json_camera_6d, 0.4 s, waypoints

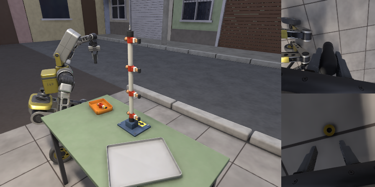R -423 622 1453, 12 95 29, -74 28 -62, 53. L -460 -358 1731, -1 91 41, 93 -15 34, 31. Base. Camera 1224, 1 -91 -41
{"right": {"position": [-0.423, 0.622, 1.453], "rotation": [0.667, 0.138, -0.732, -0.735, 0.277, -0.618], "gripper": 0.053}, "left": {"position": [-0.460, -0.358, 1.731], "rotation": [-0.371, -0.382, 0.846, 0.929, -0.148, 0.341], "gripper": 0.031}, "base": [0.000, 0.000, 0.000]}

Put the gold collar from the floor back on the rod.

{"right": {"position": [-0.416, 0.629, 1.435], "rotation": [0.667, 0.076, -0.741, -0.729, 0.274, -0.628], "gripper": 0.053}, "left": {"position": [-0.460, -0.358, 1.731], "rotation": [-0.371, -0.382, 0.846, 0.929, -0.148, 0.341], "gripper": 0.021}, "base": [0.000, 0.000, 0.000]}
